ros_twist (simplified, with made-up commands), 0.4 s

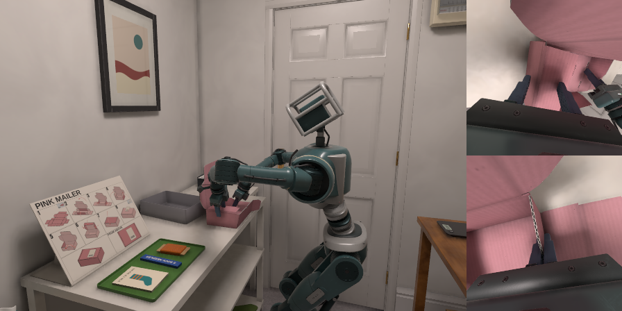R 486 -158 18, 43 0 -90, 0 -100 0, 2. L 471 61 81, 8 -43 -90, -2 -90 43, 54. Base. Camera -57 1318 574, 34 -93 -17, -94 -34 -1

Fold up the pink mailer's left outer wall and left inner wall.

right_twist: {linear: {x: 0.000, y: 0.000, z: 0.000}, angular: {x: 0.00, y: 0.00, z: 0.00}}
right_gripper: {position: 0.000}
left_twist: {linear: {x: 0.008, y: -0.007, z: -0.058}, angular: {x: 0.64, y: -0.88, z: 0.16}}
left_gripper: {position: 0.054}
cmd_vel: {linear: {x: 0.000, y: 0.000}, angular: {z: 0.000}}
